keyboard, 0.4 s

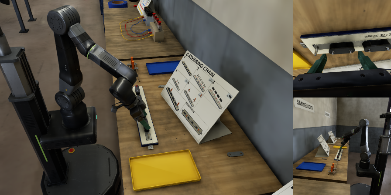R 0 732 775, 48 87 7, -17 1 99, 85. Base. Camera 793, 0 61 79, 100 0 0

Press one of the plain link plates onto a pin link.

> d13 r57 w43 i1 j1 x40
